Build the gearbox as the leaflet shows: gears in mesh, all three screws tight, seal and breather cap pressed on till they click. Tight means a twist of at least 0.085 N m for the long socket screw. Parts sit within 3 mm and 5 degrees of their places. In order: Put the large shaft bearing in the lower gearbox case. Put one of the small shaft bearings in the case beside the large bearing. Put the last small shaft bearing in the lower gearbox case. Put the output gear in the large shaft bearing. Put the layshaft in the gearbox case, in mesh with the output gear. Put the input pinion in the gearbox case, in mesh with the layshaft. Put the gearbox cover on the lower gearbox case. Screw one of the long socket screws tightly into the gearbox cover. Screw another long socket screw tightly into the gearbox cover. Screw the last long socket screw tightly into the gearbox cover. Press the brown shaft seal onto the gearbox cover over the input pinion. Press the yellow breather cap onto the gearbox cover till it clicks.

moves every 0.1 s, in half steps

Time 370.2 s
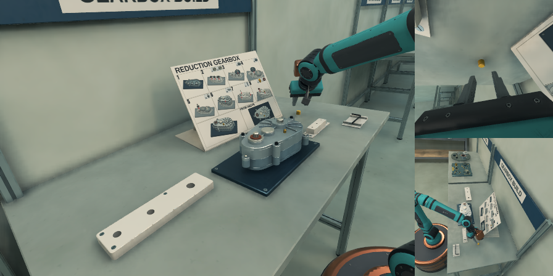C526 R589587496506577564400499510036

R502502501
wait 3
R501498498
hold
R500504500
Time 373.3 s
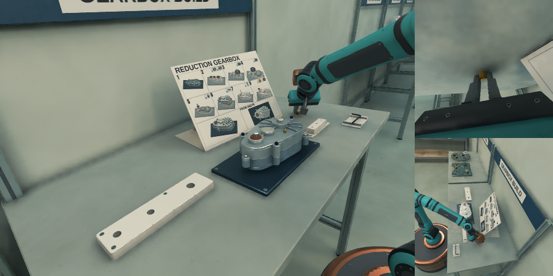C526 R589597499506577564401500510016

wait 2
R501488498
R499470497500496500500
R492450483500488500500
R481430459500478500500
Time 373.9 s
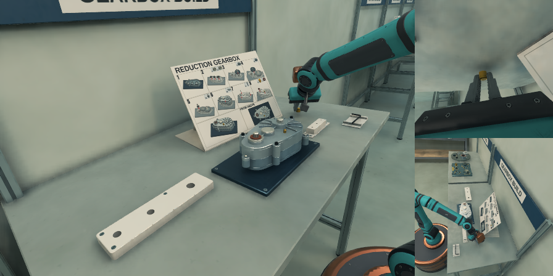C526 R589593498504577564400500507016

R468424430500470500500
R455426406500466500500
R446434388500464500500
R443444377500464500500
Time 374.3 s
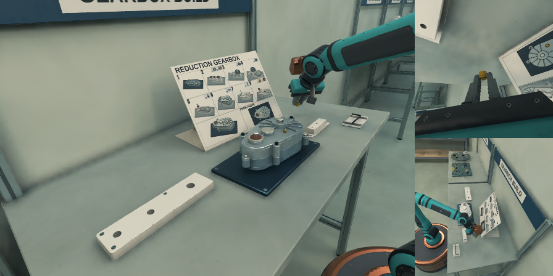C526 R582582484494577564401500490016

R440450370500462500500
R441456368499462502500
R439460367499462502500
R439462367499464502500
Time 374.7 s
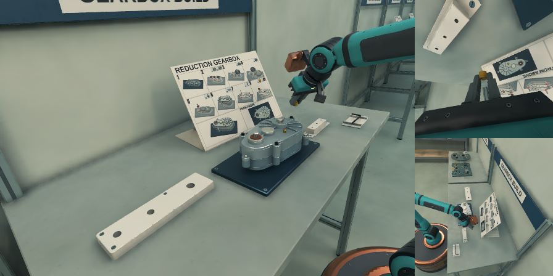C526 R572575464481576562405501470016

R438464366499464502500
R441464366499464502500
R441464366499462502500
R441464366499462502500
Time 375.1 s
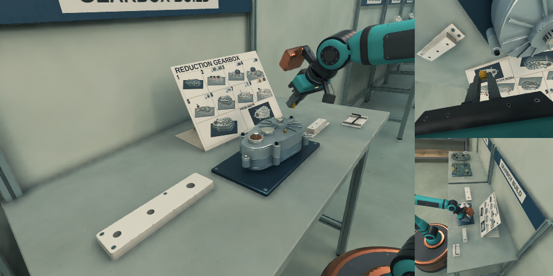C526 R563569444470576557412501453016

R439466365499462502500
R440468363497462501500
R441476366497462501500
R443486372497462501500
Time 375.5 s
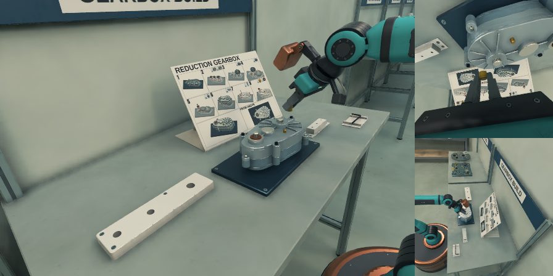C526 R553565423459576550423501436016

R448500387499462502500
R457518407497462501500
R470528431497466501500
R481532459497474501500
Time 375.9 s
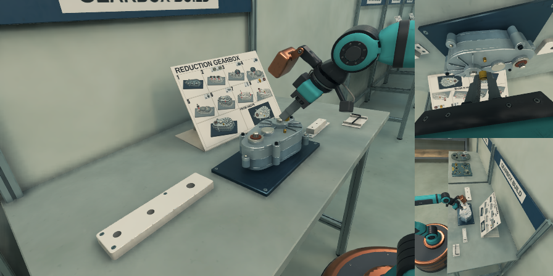C526 R547567409450576541437500423016

R489526479499482502500
R495518492
R499510497500496500500
R501506498
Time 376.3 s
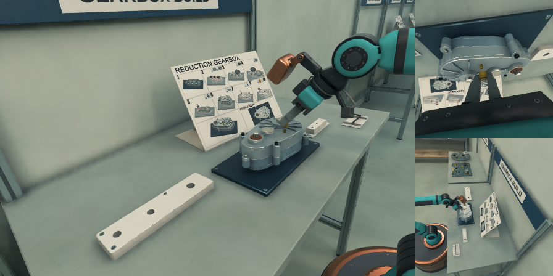C526 R546570408448576538441500419016

hold
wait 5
R499500502
hold
hold
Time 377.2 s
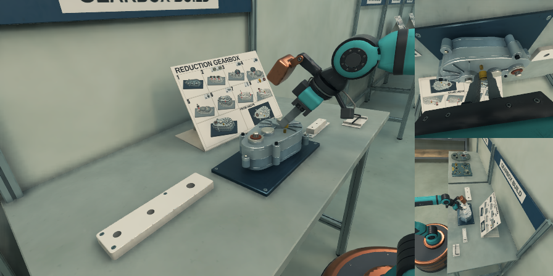C526 R546571408448576538441500419016

hold
hold
R502504501
R502510501
R502514501
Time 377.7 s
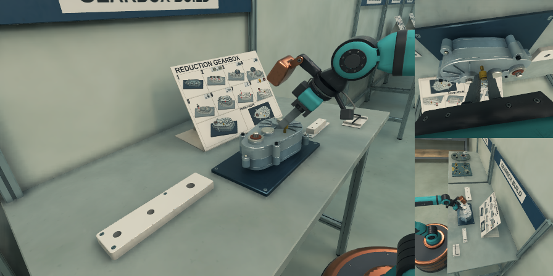C526 R546572408448576538441500419016

R500514500
R500510500
R500506500
hold
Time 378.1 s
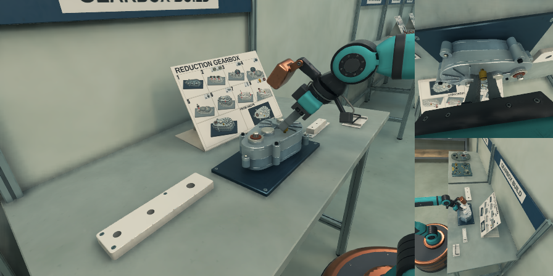C526 R546573408448576538441500419016

hold
hold
R500504500
R500508500
R500512500
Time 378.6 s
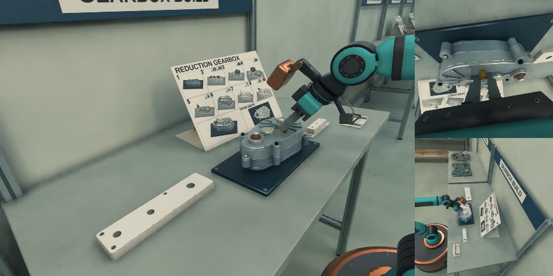C526 R546574408448576538441500419016

R500512500
R499512502
R499514502
hold
